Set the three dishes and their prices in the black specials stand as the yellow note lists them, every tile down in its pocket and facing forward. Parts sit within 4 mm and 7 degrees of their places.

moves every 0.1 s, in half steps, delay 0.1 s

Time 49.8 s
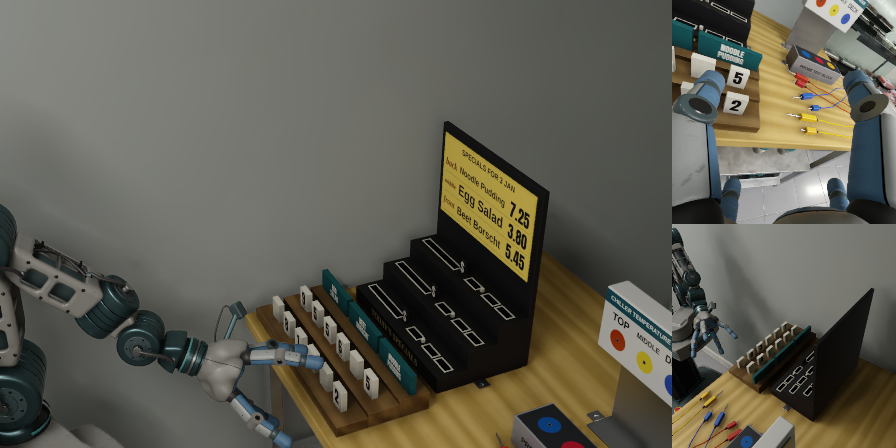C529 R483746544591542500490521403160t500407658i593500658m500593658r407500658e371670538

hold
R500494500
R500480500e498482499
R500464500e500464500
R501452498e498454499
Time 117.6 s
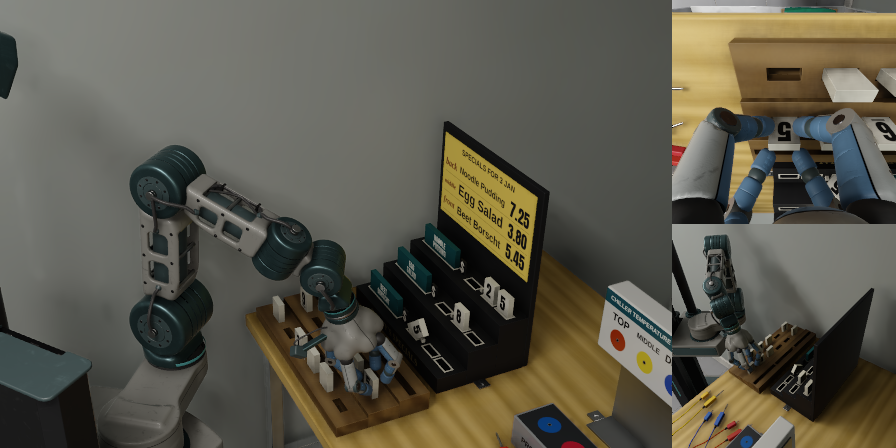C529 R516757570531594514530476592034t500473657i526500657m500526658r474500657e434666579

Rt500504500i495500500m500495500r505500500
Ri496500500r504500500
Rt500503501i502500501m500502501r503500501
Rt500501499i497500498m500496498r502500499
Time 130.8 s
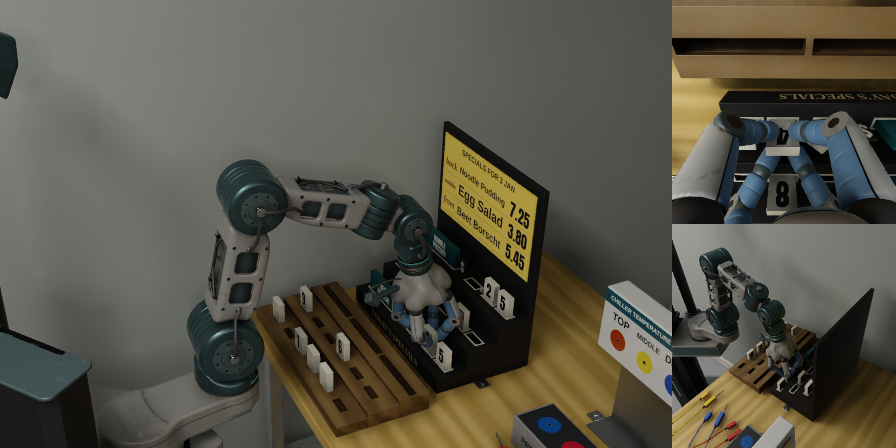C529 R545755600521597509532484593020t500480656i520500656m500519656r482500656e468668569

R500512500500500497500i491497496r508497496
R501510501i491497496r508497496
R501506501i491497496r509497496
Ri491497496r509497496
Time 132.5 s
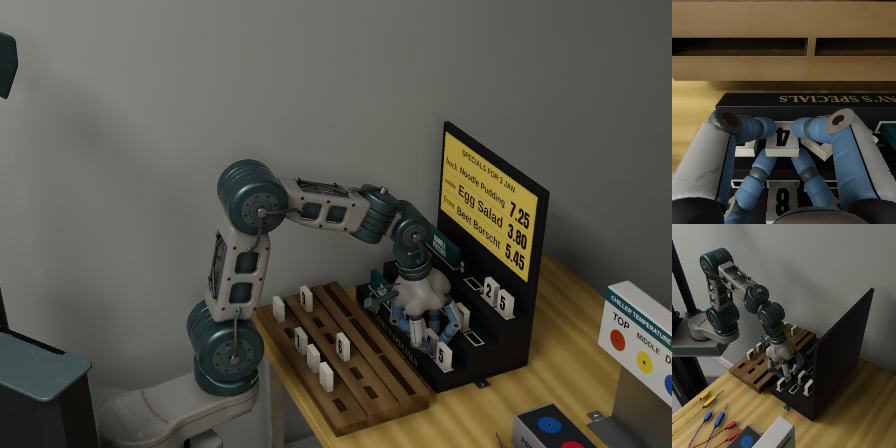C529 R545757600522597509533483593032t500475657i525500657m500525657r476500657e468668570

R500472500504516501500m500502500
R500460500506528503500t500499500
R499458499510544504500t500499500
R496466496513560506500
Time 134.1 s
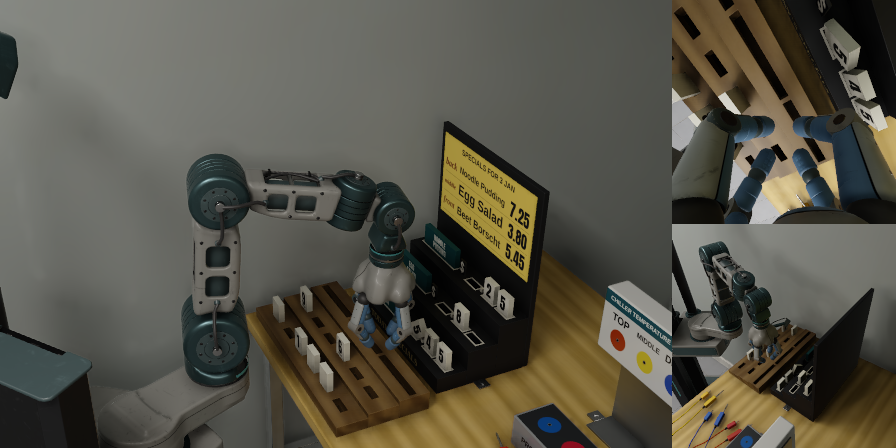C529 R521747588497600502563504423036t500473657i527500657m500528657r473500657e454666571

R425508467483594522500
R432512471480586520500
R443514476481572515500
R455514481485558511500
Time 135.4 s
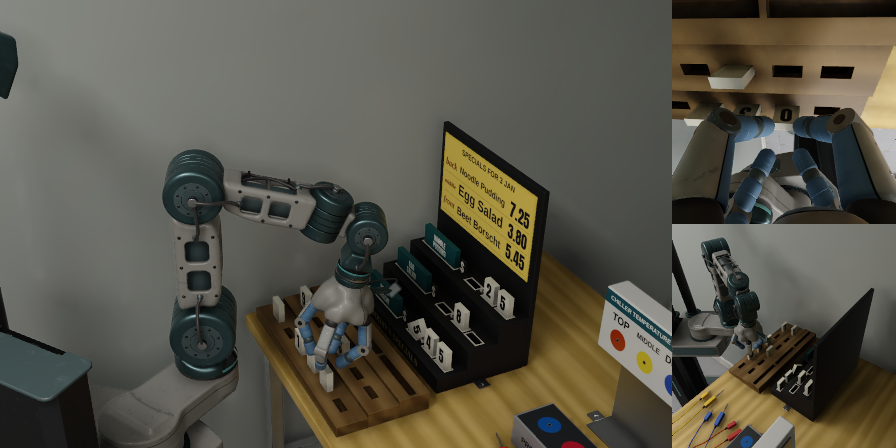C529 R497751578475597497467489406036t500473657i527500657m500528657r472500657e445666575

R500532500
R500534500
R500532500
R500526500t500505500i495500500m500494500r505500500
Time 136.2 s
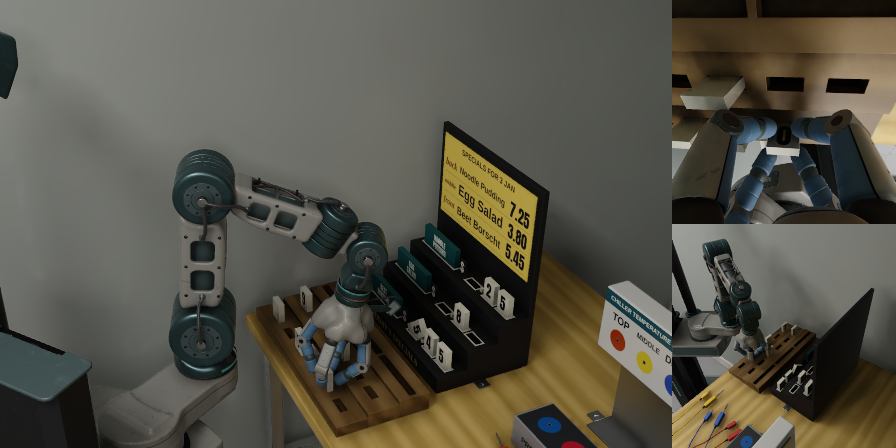C529 R497760578475597497468489406030t500475657i525500657m500524657r475500657e449666575

Rt500504501i497500501m500497501r502500501
Rt500501500i499500500m500499500r501500500
Rt500503498i495500497m500494497r505500498
Rt500506496i490500495m500490495r510500495
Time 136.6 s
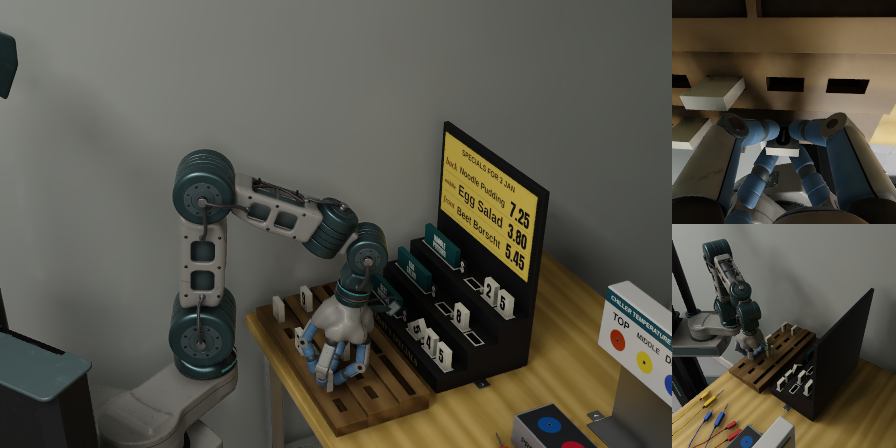C529 R497760578475597497468489406023t500480658i521500658m500521658r478500657e449666575

Rt500507496i488500494m500488494r511500494
R500498500i489500495
R500492500r509500496
R500480500500496500500m500490495
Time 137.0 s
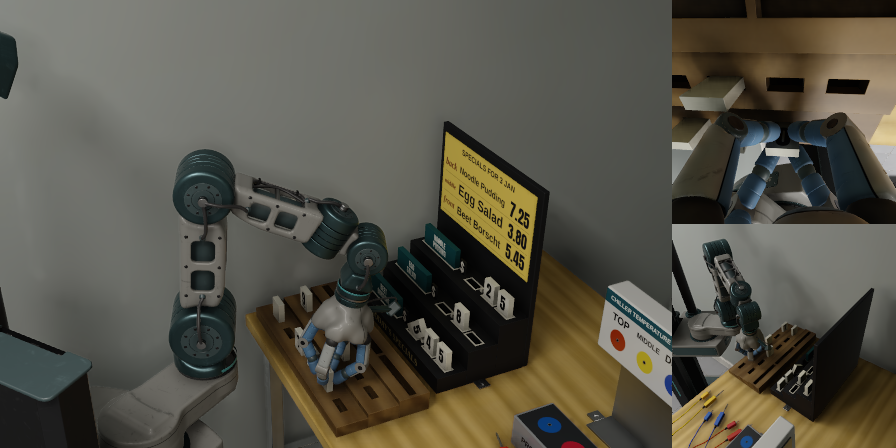C529 R497761578475597497468489406019t500481656i519500657m500519657r480500656e449666575

R500468500503490497500
R504454501505476497500
R511442502510460495500
R526436504514442494500
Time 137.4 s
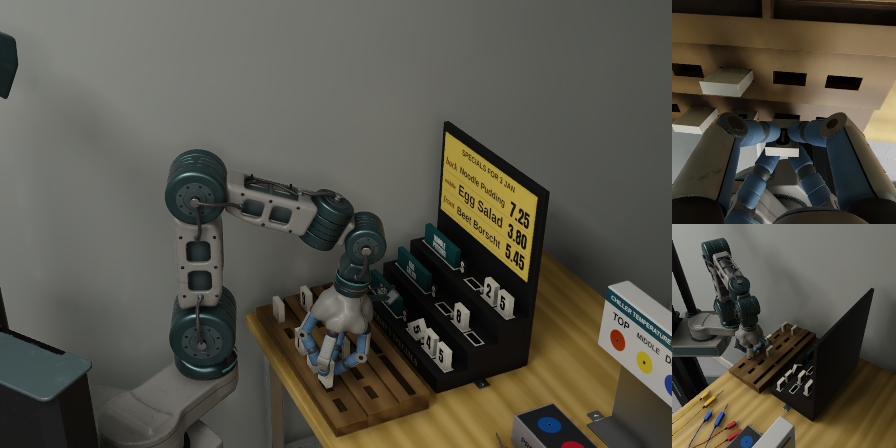C529 R498754578477597497475491403019t500481656i519500657m500519656r481500656e445666575

R541436505516424491500
R561444504515410489500
R578454506515400486500
R592468508513396485500
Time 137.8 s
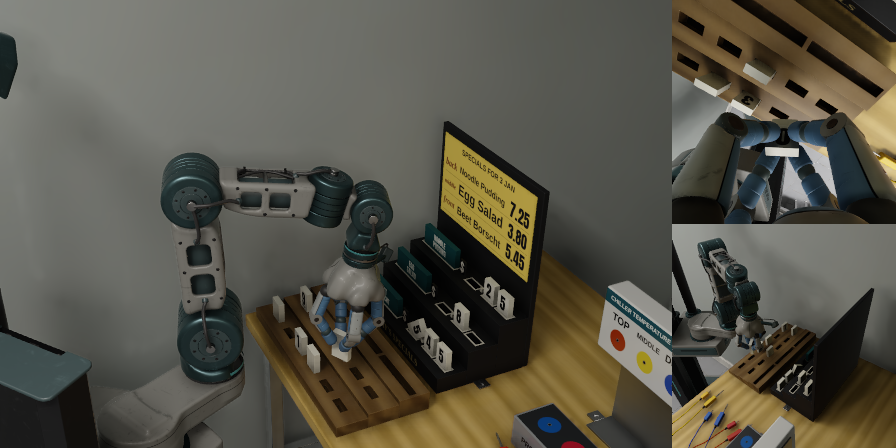C529 R506741579485599497527501404019t500481656i519500657m500519656r481500656e445666571

R602482509511396485500
R605494511508396485500
R603500517505394483500
R597504520500394482500
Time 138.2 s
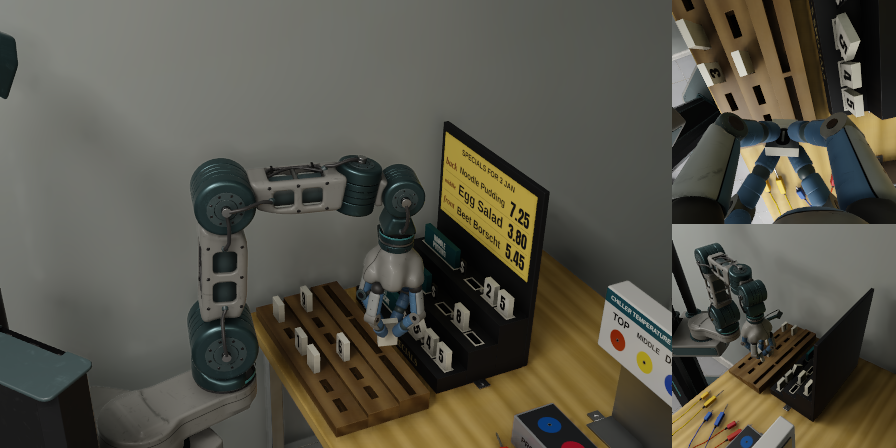C529 R524736580496600498581502441019t500481656i519500657m500519656r481500656e459667567

R592508526498394482500
R587512529495396482500
R580514531492396482500
R568514535489398482500
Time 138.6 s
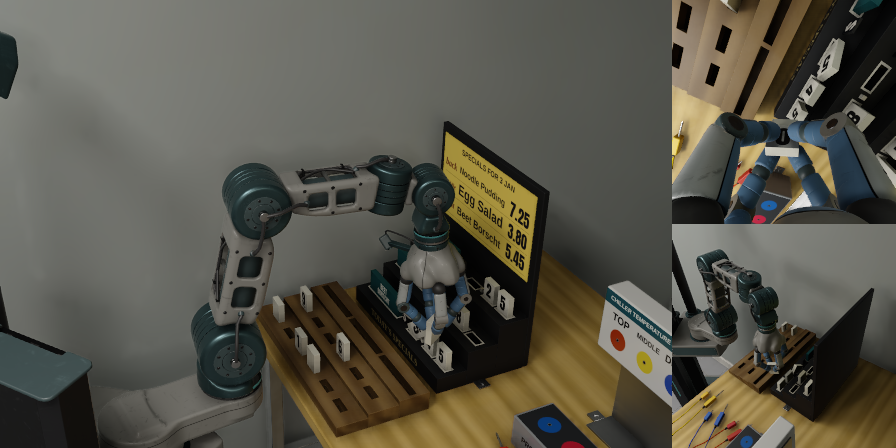C529 R545737585508600499599492514019t500481656i519500657m500519656r481500656e471668566

R558516534486402485500
R546516530487414488500
R537514525488430489500
R525508520491448492500
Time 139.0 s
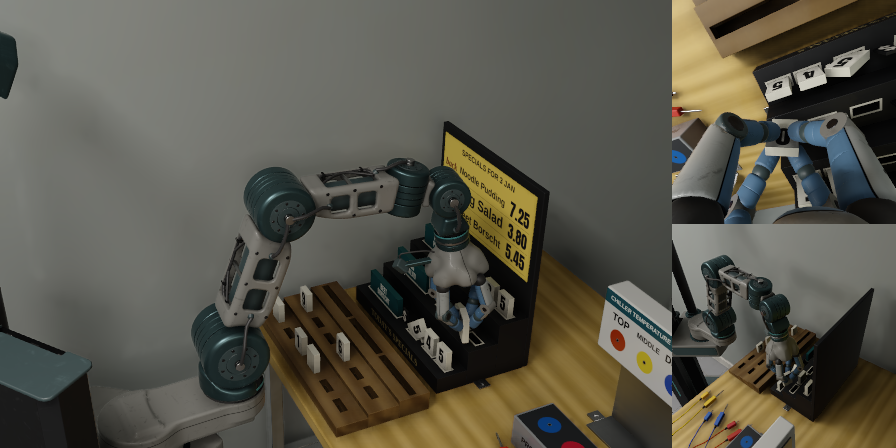C529 R560741592519598501558487580019t500481656i519500657m500519656r481500656e479671568

R515504513494466495500
R509504505497482495500
R504502501
hold
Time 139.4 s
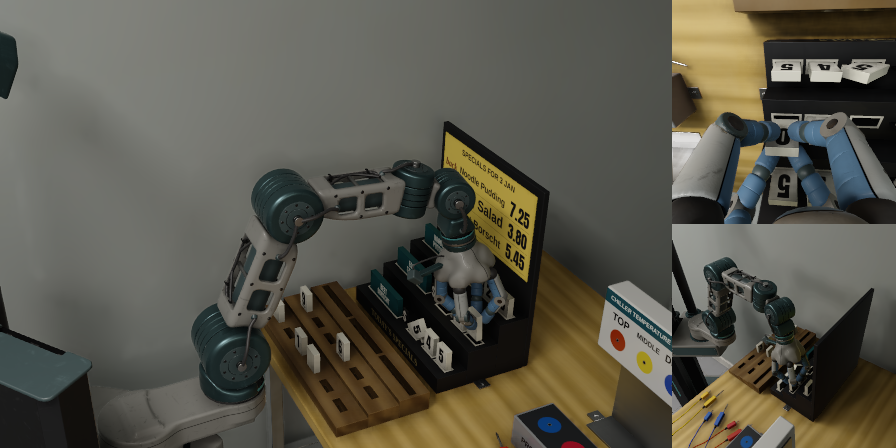C529 R564742595523597502534490594019t500481656i519500657m500519656r481500656e482672569

R500498500500500500500
hold
R500500500
hold
R499504501500502500500
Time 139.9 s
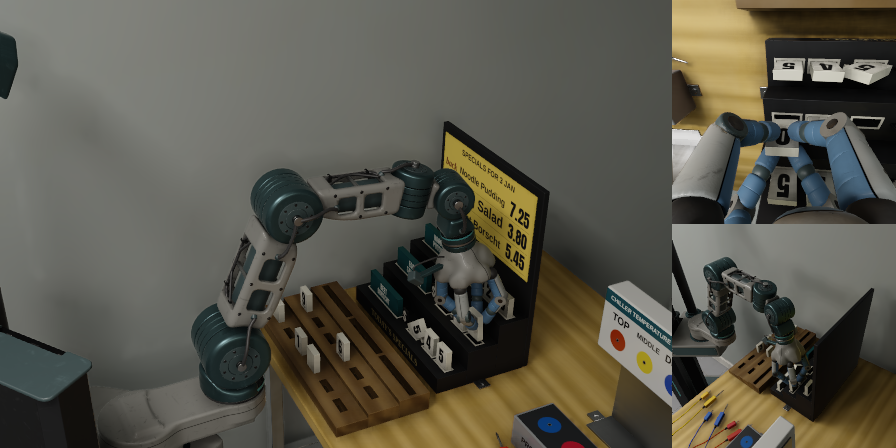C529 R564742596524597502532490594019t500481656i519500657m500519656r481500656e482672569

R496506502501504501500
R497510500i489500494m501491496r508500497
R500510500
R501512501
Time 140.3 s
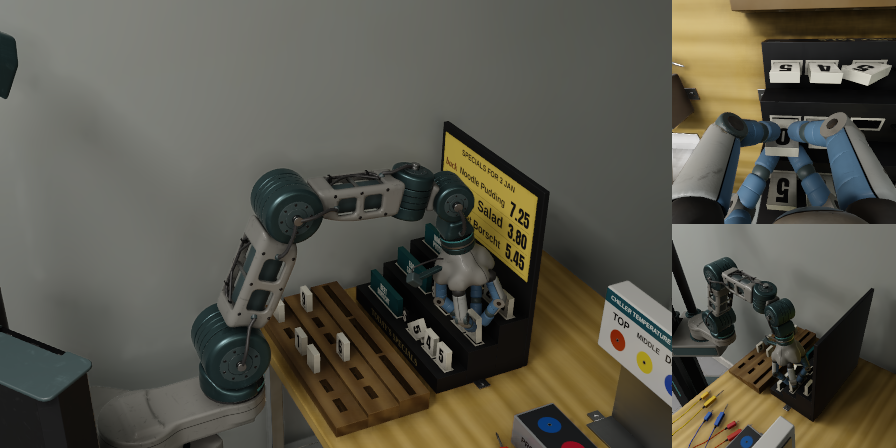C529 R564744596523597503534489593019t500481656i519500657m500519656r481500656e482672569

R501512501501500499500
R501512501
R501510499500500497500
R501512501
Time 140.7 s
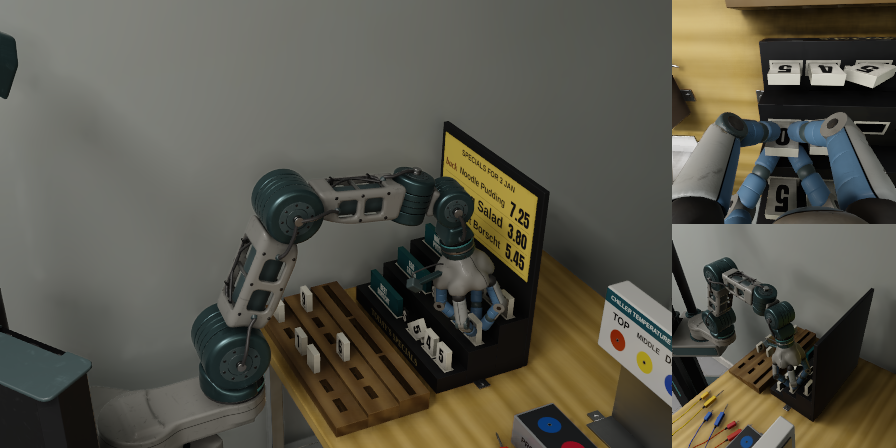C529 R564746596524597503534489593019t500481656i519500656m500519656r480500656e482672569

R501510501501498499500
R500506500
hold
Rt500505498m501491496r508500496
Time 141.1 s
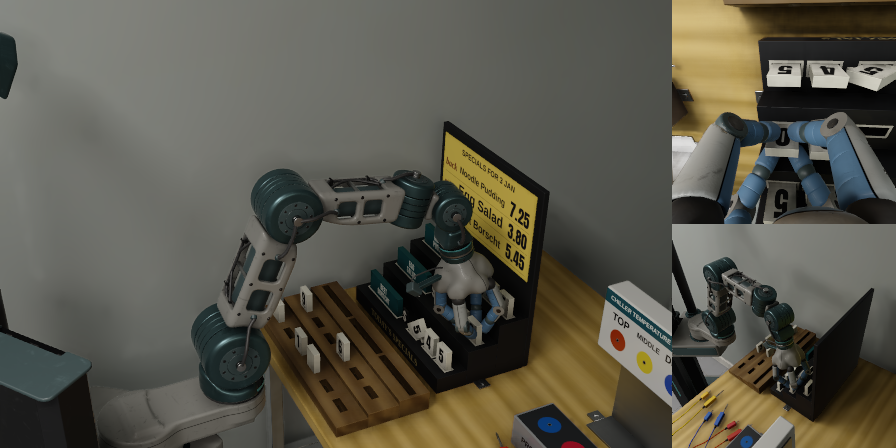C529 R564748596525597504533488594019t500481656i519500656m500519656r480500656e482672569

Rm501491496
Rm501491496
Rt500503499i494500498m501495498r505500498
R501500501t500501500i499500500m500499500r501500500
Rt500498500i502500500m500502500r498500500
Rt500496500i504500500m500504500r496500500
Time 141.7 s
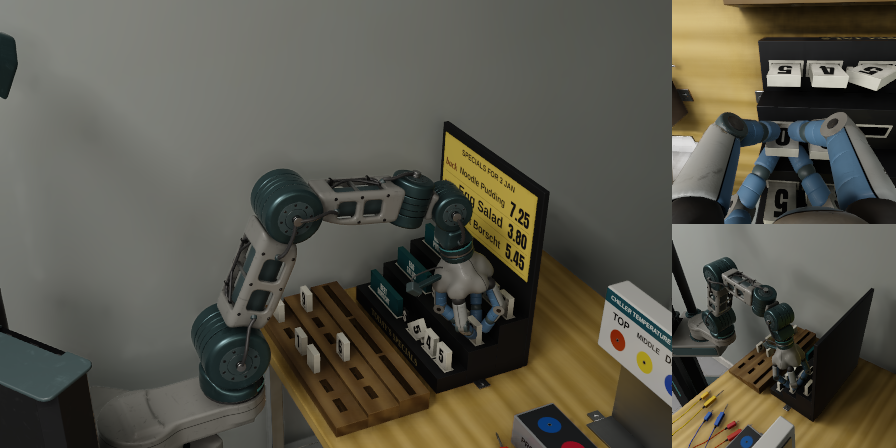C529 R564748596525597504533488594021t500480657i520500657m500520657r480500657e482672569

R500500500t500495500i504500500m500504500r496500500
Rm500503500
Ri502500500m500503500r498500500
Rt500498500i503500500r498500500
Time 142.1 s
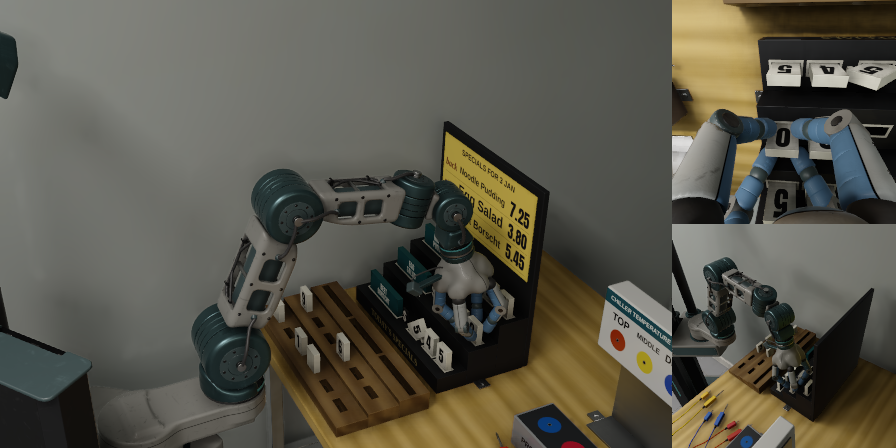C529 R565748596525597504533488594029t500476657i523500657m500524657r476500657e482672569

R500498500500502500500m500502501r498500501
R500486500500506500500t500498501i503500501m500502501r498500501
R500468500503510500500
R496450499507522501500m500501500
R491440498510538501500r499500500
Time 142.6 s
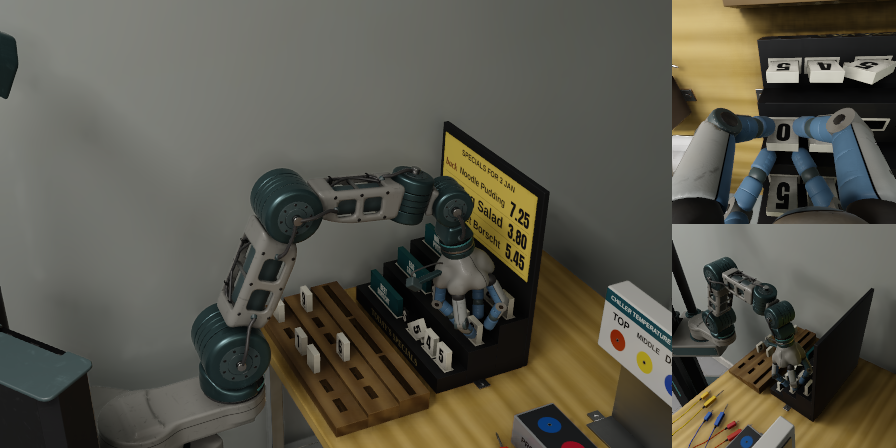C529 R565744596525597504537487592035t500473657i527500657m500527658r473500657e481672569

R483456498514554502500
R473478500517568505500
R463494499522580506500
R453498501524588506500
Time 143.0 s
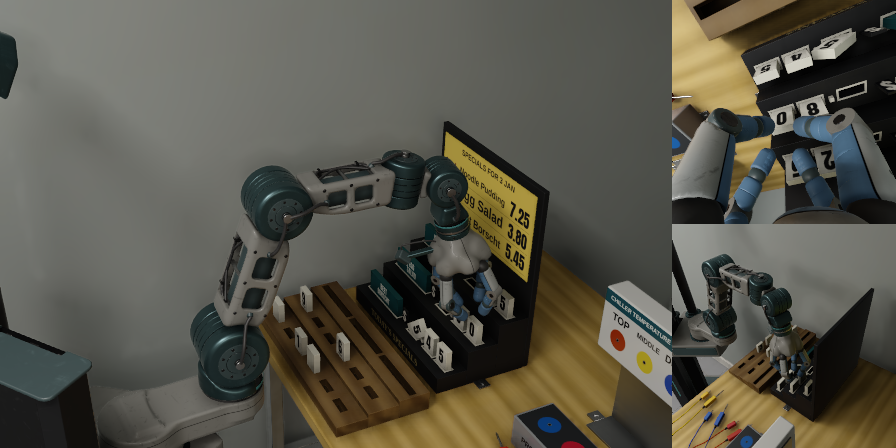C529 R562736596525597504562481576035t500473658i527500657m500527658r473500657e477670569

R439500502524592506500
R429500501524594506500
R419502500523594504500
R412504499523592504500e421492486
